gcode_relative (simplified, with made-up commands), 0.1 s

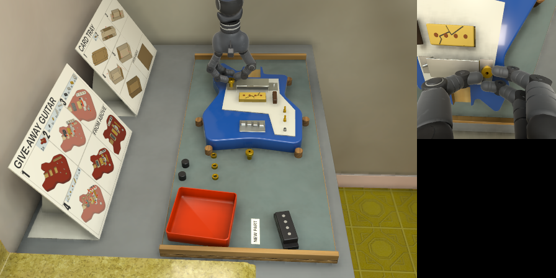R 883 -382 81, -1 0 -100, 96 27 -1, 5, tips 0 -18 159, 15 19 161, -15 0 155. Base. Camera 490 762 911, 29 -68 -67, -93 -35 -5

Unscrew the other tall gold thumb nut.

G91 G1 X0.8 Y1.2 Z-0.1 A0.0 B0.0 C9.0 S0.0
